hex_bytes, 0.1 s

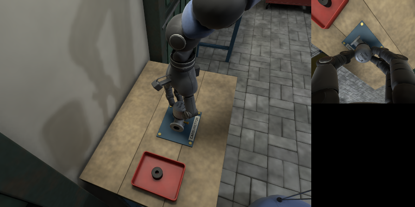R 43 489 364, 0 100 0, -38 0 92, 43, tips 0 -34 176, 15 31 177, -15 31 178. Camera 599, -6 79 61, 100 8 0

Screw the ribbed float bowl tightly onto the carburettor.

800800800800800800D67800800800800800800800800800
